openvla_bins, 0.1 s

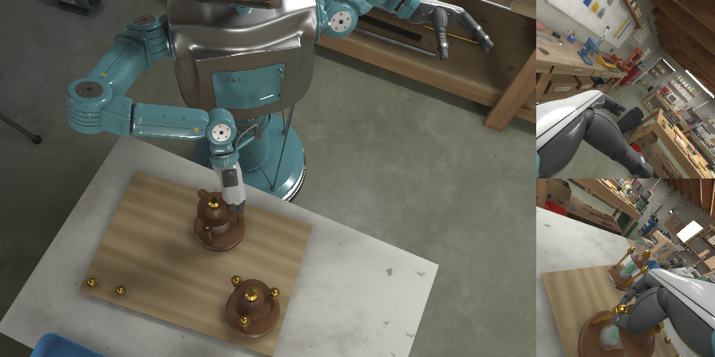R -75 60 1369, 0 42 91, 14 90 -42, 9, tips 15 30 124, 17 63 125, 6 45 63. L 405 -265 1153, 37 90 -24, -89 27 -38, 96, tips 15 12 123, 21 -106 124, 4 -106 125. Camera 1437, 0 -42 -91

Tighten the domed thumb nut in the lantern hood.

127 129 128 128 127 131 0 128 128 128 128 128 128 128 128 128 128 128 128 128 128 128 255 128 128 128 128 128 128 128 128 128
